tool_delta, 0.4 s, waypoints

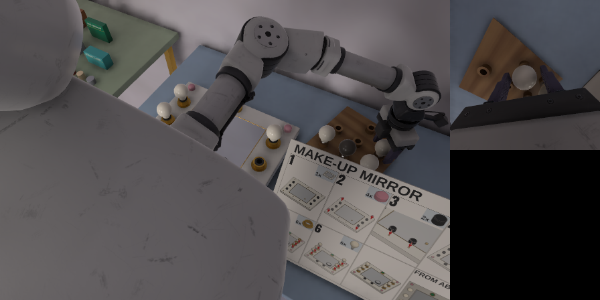R 387 732 470, 1 100 0, 10 0 -99, 62. Base. Camera 787, -5 83 55, 100 6 0

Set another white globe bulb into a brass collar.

R500500500500500500479 B500500500
